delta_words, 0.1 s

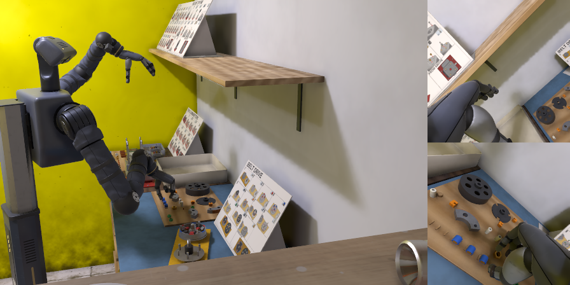R -221 743 1886, 0 100 0, 95 0 32, 14, tips 15 26 125, 15 68 125, 6 43 74, -10 40 66, -22 39 60. L -332 236 2053, 23 97 10, -96 24 -12, 96, tips 15 12 123, 21 -106 124, 4 -106 125, -13 -107 122, -28 -104 102. Camera 1609, 0 26 97, 100 1 0

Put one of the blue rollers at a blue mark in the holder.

R left 1 down 7 away 1 cw 1 open 1t500500499i500500500m500500500r500500500l500500500 L near 1
